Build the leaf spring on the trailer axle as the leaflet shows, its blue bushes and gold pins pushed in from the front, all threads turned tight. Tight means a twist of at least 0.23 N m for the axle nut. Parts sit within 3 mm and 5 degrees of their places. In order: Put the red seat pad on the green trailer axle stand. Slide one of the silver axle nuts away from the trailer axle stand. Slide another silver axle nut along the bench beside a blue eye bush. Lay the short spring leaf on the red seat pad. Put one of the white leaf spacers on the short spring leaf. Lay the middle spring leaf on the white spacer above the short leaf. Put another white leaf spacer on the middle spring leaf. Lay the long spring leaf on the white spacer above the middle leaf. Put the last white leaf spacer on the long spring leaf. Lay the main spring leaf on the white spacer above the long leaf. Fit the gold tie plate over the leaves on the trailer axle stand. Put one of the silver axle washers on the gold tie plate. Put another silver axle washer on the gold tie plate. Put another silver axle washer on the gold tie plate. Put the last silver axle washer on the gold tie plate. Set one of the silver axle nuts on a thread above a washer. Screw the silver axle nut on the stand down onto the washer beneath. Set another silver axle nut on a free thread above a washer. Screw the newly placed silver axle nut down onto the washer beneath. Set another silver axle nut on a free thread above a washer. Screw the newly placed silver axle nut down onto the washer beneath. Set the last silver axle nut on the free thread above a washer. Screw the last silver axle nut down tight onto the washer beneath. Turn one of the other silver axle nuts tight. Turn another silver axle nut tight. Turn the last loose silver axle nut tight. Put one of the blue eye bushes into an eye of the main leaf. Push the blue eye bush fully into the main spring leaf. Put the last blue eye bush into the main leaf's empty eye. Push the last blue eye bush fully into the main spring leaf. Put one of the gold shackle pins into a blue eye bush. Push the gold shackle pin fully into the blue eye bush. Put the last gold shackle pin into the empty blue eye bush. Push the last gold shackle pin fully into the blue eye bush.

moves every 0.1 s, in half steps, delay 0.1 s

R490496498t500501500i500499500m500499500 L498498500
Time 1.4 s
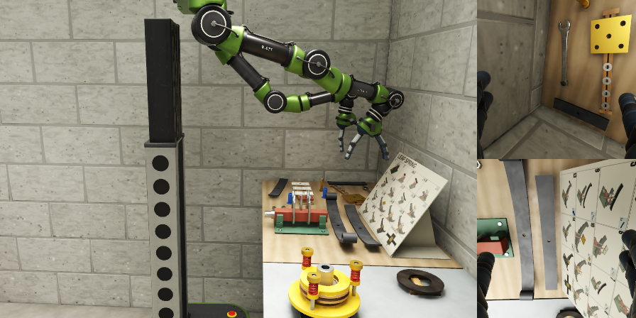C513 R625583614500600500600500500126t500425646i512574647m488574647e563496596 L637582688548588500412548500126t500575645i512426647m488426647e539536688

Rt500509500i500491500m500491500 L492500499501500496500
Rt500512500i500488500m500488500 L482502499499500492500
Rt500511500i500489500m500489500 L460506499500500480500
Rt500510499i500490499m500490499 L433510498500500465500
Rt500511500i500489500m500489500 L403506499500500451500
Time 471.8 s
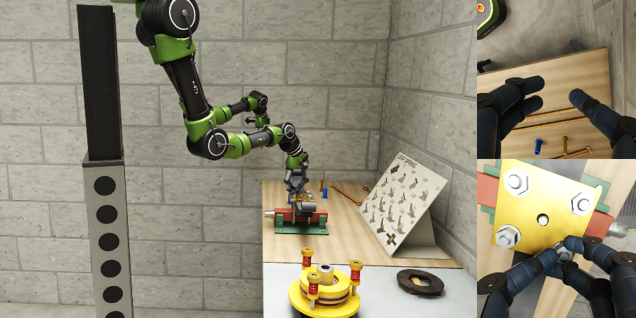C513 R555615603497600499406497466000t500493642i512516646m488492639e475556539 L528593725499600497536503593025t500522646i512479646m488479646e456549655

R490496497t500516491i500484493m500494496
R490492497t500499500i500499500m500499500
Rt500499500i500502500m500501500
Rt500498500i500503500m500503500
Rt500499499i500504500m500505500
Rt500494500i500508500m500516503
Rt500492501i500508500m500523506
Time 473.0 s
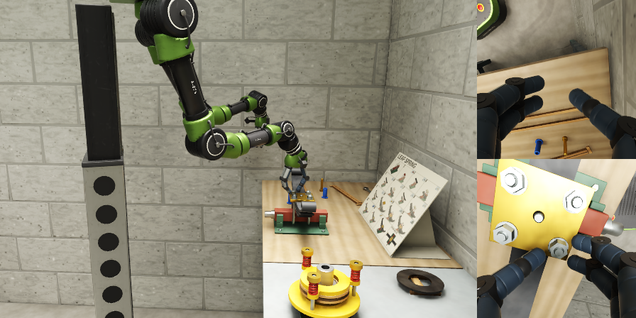C513 R554613603497600499406497466025t500479645i512523647m488520646e475556539 L528593725499600497536503593025t500522646i512479646m488479646e456549655

hold
hold
hold
R497498496500490500500
R497502496500480500500
R499510497500478500500
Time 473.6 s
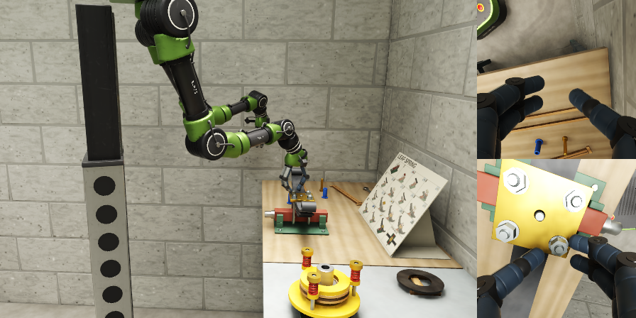C513 R554612603497600499406496465025t500479645i512521647m488521647e475556539 L528593725499600497536503593025t500522646i512479646m488479646e456549655

R499518497500482500500
R499516497
hold
R497502496t500499501
R497502496t500502501i500495500m500496500
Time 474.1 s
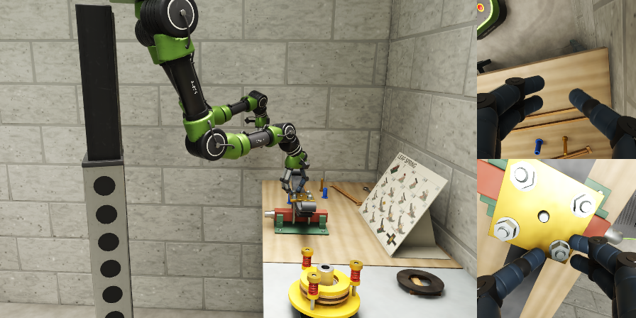C513 R554614603497600498411496455025t500479645i512521647m488521647e475556539 L528593725499600497536503593025t500522646i512479646m488479646e456549655

Rt500503501i500494500m500495500
Rt500504500m500495500
Rt500505500i500494500m500495500
Rt500505500i500499500m500495500
Rt500505500m500495500
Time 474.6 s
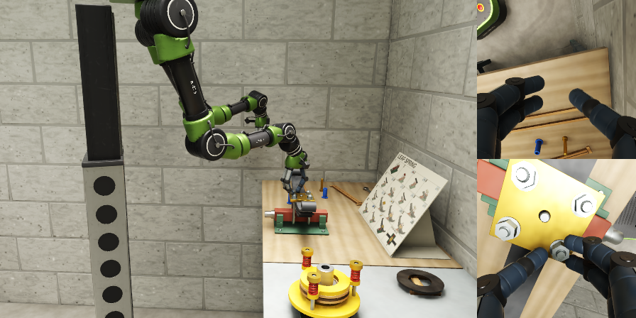C513 R554614603497600499411497454015t500483645i512516647m488515647e475556539 L528593725499600497536503593025t500522646i512479646m488479646e457549655

Rt500505500i500500499m500495500
Rt500505500m500494500
Rt500505500m500494499
Rt500499500m500493499
Rm500492499
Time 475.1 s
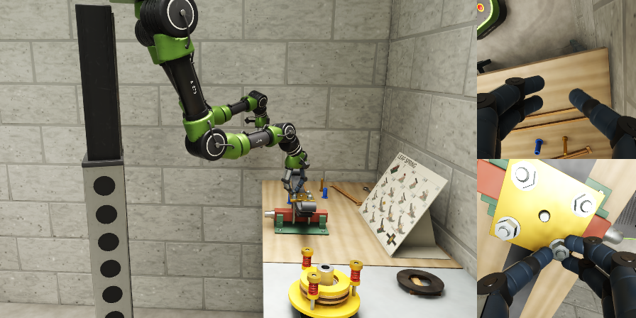C513 R554614603497600499411497454009t500488646i512517647m488512648e475556539 L528593725499600497536503593025t500522646i512479646m488479646e457549655

Rt500502499m500497498
Rt500518492i500488496m500487494
Rt500531482i500477490m500476487
Rt500538473i500470484m500468481
Rt500536474i500470484m500468480
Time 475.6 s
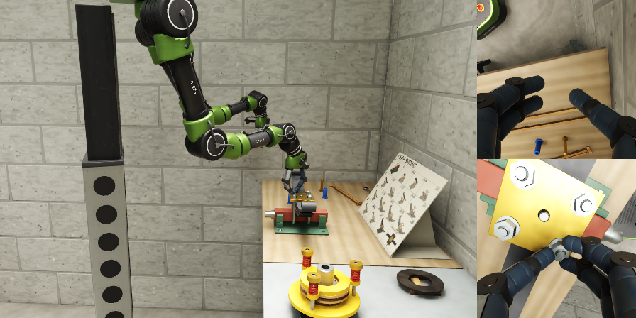C513 R554614603497600499411496454005t500490644i512515646m488509647e475556539 L528593725499600497536503593025t500522646i512479646m488479646e457549655

Rm500469481
Ri500468483m500472483
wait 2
R496498494t500519490i500483493m500485493
R496494494t500499500i500499500m500499500
Rt500499500i500501500m500501500
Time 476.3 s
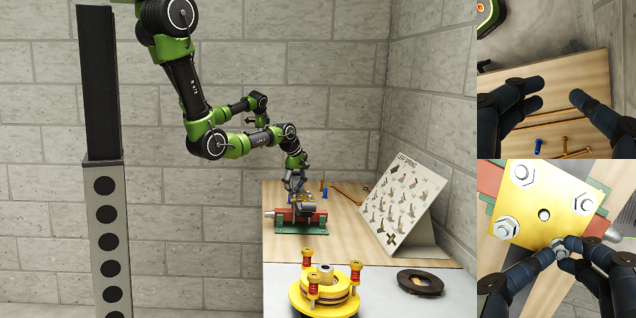C513 R554614603496600499411496454004t500490644i512515646m488507646e475556539 L528593725499600497536503593025t500522646i512479646m488479646e456549655

Rt500498500i500503500m500503500
Rt500498500i500504500m500504500
R500496496t500493500i500508500m500512500
R500496496t500491500m500513499
R499494497i500502500m500512499
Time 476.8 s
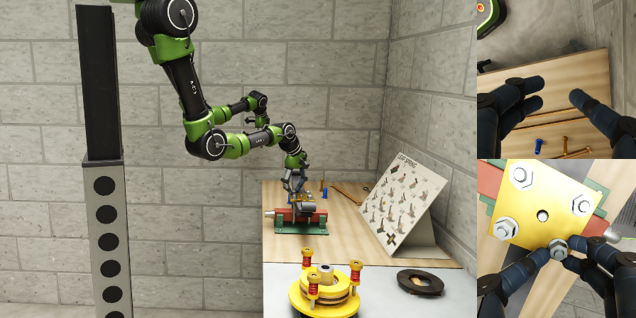C513 R554614603497600498411496455018t500483645i512521647m488515647e475556538 L528593725499600497536503593025t500522646i512479646m488479646e456549655

R499490497t500497500i500499500m500504500
R498486499
R499488497m500498501
Ri500499500
Rm500499500
